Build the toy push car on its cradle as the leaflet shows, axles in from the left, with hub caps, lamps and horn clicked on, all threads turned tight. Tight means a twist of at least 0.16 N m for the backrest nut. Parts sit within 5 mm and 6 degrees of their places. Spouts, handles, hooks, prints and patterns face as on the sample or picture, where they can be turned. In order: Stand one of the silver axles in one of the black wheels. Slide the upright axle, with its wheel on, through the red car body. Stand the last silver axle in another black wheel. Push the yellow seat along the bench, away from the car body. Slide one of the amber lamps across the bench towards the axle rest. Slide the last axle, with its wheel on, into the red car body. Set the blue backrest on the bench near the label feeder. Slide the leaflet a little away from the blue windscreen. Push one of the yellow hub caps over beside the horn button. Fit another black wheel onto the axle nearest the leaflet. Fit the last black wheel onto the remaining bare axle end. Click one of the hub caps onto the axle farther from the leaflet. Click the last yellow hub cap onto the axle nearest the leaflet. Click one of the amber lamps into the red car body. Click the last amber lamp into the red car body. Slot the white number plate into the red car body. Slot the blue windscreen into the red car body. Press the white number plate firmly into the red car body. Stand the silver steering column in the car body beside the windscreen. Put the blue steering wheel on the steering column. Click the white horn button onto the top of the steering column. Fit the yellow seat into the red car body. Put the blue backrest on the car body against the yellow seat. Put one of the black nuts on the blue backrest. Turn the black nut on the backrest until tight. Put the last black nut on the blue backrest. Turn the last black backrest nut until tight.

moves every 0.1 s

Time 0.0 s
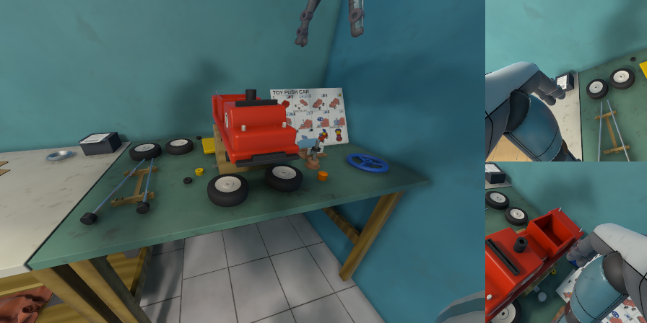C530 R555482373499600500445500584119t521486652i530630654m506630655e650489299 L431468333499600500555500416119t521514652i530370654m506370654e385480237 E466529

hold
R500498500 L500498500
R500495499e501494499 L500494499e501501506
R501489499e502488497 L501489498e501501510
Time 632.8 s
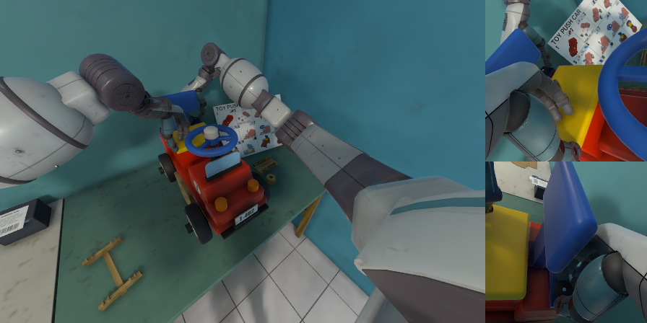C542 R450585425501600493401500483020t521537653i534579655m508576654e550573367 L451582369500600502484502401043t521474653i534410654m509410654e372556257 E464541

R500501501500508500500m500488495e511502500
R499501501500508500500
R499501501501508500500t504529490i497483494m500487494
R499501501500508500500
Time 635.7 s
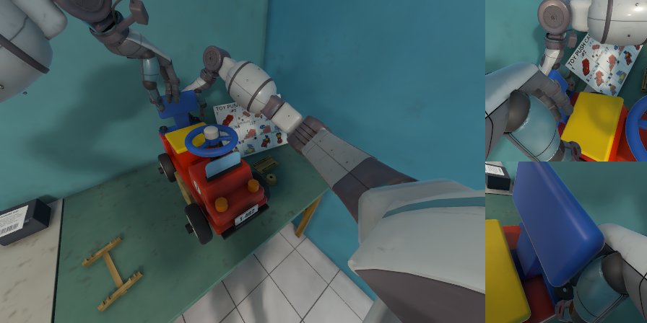C542 R451585424498600492402499519036t518530653i534586654m508586654e560577365 L451544369499600500485500401044t521474653i534410655m509410654e377533262 E464541

R503479502t505490500i499505500 L501444500
R512476509500502500500t503496501 L500443500
R522480516500504500500t500502500i500499500 L500444501e512465504
R533484524501505500500t499504500m501500500 L501447502
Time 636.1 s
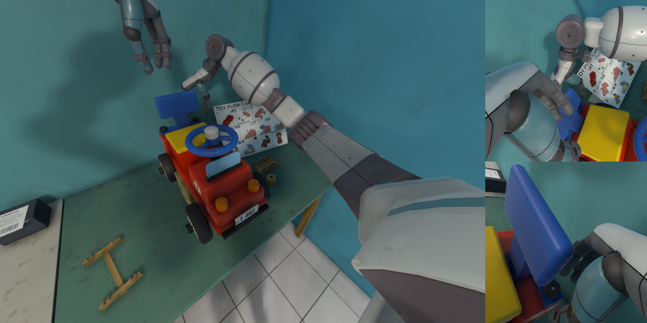C542 R455576427498600492402499522048t523522653i534590654m508590654e562573366 L451521370500600499485499401044t521474653i534410655m509410654e382520265 E464541

R540488529501506499500t499504500 L502451501
R544490532500507499500 L501465501
R542490531501506499500 L500477501
R541490531501506499500 L499490501
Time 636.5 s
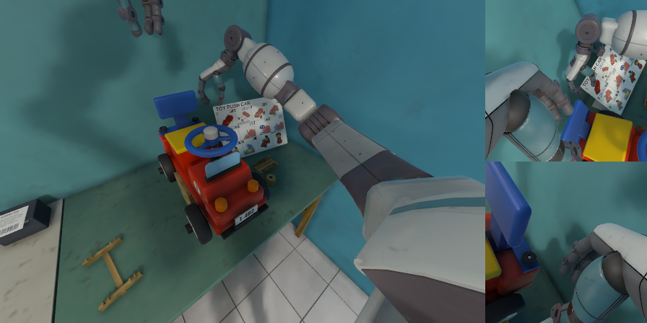C542 R472571440498600493405500531044t522526653i534590654m509590654e568568367 L451505370499600499485499401044t521474653i534410655m509410654e387510267 E464541

R541490531501507499500
R542489531501507499500e517486500
R542489530501507499500
R543489531501507499500
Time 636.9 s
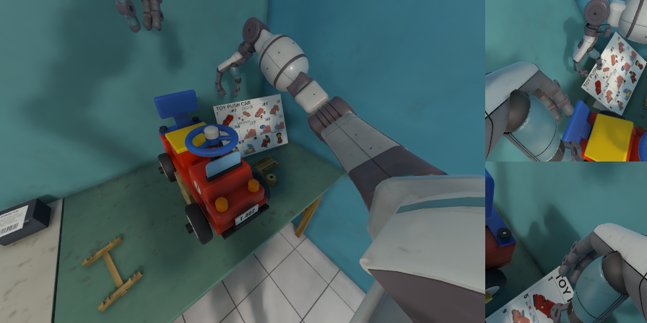C542 R488567451498600494408500539044t522526653i534590654m509590654e575562367 L451504370499600499485499401044t521474653i534410655m509410654e387510267 E464541

R542489531502506499500
R540491529501506499500
R535491525501506499500
R525494519501504499500
